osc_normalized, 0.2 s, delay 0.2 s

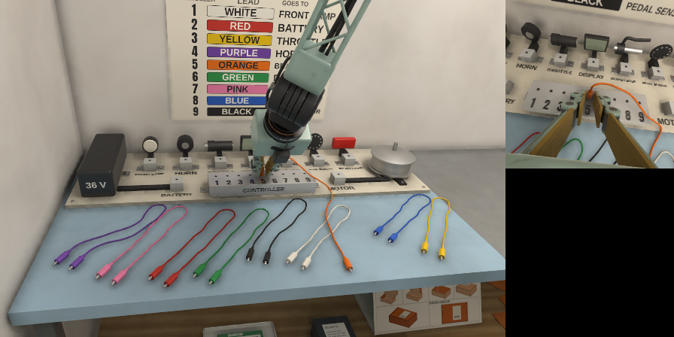R 732 575 931, 61 1 -79, 1 -100 0, 19. Base. Camera -120 771 1414, 86 -17 -49, -16 -99 6

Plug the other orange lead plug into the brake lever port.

[-0.056, -0.005, 0.069, -0.013, 0.005, 0.000, 0.70, 0.000, 0.000, 0.000]
